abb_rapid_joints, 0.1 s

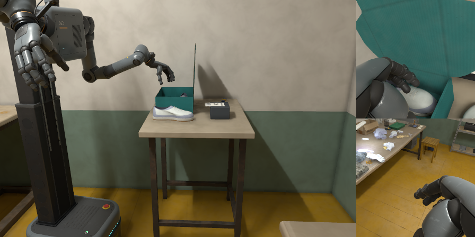R joints 55 125 -75 91 -81 39 -105, 485 -631 1214, 45 21 -87, 25 -96 -10, 96, tips 17 -13 122, 29 106 123, 6 107 125, -18 107 121. L joints -11 16 -5 124 -15 -79 73, 493 358 1015, 33 -13 -94, -52 -85 -7, 72, tips 17 -3 124, 28 -91 125, 6 -91 125, -17 -91 121. Torso joints 792. Base. Camera 941 -1246 1318, -22 93 -31, 97 23 -1
T_ROB_R: MoveAbsJ [54.8,125.4,-75.1,91.2,-80.8,39.0,-104.8], vmax, fine, tool0;
T_ROB_R: g_MoveTo 96.0;
T_ROB_R: Set_thumb [16.9,-12.7,121.9];
T_ROB_R: Set_index [29.1,106.0,123.5];
T_ROB_R: Set_middle [5.6,107.1,124.6];
T_ROB_R: Set_ring [-18.0,106.9,121.1];
T_ROB_L: MoveAbsJ [-11.0,15.9,-4.7,124.4,-15.4,-78.5,72.8], vmax, fine, tool0;
T_ROB_L: g_MoveTo 72.2;
T_ROB_L: Set_thumb [16.5,-2.5,124.1];
T_ROB_L: Set_index [27.6,-91.2,125.0];
T_ROB_L: Set_middle [5.6,-91.4,124.8];
T_ROB_L: Set_ring [-16.6,-91.3,121.0];
Set_torso [791.7];
Set_base [0.0,0.0,0.0];

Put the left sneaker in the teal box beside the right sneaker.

T_ROB_R: MoveAbsJ [54.9,125.4,-74.9,91.4,-81.0,39.2,-104.6], vmax, fine, tool0;
T_ROB_R: Set_thumb [16.8,-12.7,121.9];
T_ROB_R: Set_index [29.1,105.9,123.5];
T_ROB_R: Set_middle [5.6,107.0,124.6];
T_ROB_R: Set_ring [-18.0,106.8,121.1];
T_ROB_L: MoveAbsJ [-9.9,12.6,-12.2,124.1,-26.5,-85.6,82.7], vmax, fine, tool0;
T_ROB_L: g_MoveTo 78.8;
T_ROB_L: Set_thumb [16.6,1.2,124.0];
T_ROB_L: Set_index [27.5,-94.1,125.0];
T_ROB_L: Set_middle [5.6,-94.3,124.9];
T_ROB_L: Set_ring [-16.6,-95.3,121.0];
